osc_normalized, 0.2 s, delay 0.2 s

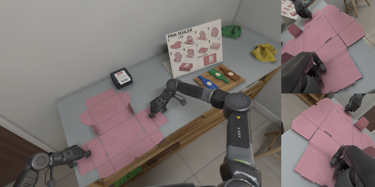R 545 -284 748, 1 5 -100, 0 100 5, 30, tips 16 15 107, 16 77 107, 6 44 74, -10 40 66, -21 39 59. L 533 197 748, 1 -5 -100, -6 100 -5, 30, tips 15 -15 107, 16 -77 107, 6 -44 74, -10 -40 66, -21 -39 60. Base. Camera 164 -11 1561, 56 -26 -78, -50 -86 -8

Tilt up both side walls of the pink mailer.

[0.001, 0.009, 0.066, 0.000, -0.033, -0.002, 0.40, 0.000, 0.000, 0.000, 0.000, -0.003, -0.009, 0.000, 0.000, 0.000, 0.000, 0.000, 0.000, 0.000, 0.000, 0.000, 0.000, -0.015, 0.071, 0.004, -0.053, 0.001, 0.41, 0.000, -0.004, -0.006, 0.000, 0.009, 0.001, 0.000, 0.000, 0.000, 0.000, 0.000, 0.000, 0.000, 0.000, 0.000, 0.000, 0.000, 0.000]
